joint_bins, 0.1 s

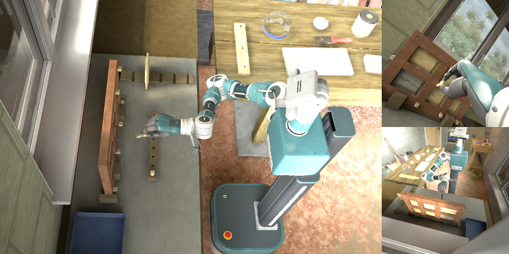R joints 41 36 -53 129 -21 -78 64, 574 -64 238, 78 -1 -63, 63 -2 78, 1, tips 14 36 124, 17 60 125, 6 44 68, -10 40 62, -19 36 59. Torso joints 679. Base. Camera 559 686 1615, -10 -49 -86, -99 3 10

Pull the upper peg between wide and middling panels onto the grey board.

133 124 132 126 153 113 121 0 128 128 128 128 128 128 128 128 128 128 128 128 128 128 128 128 128 128 128
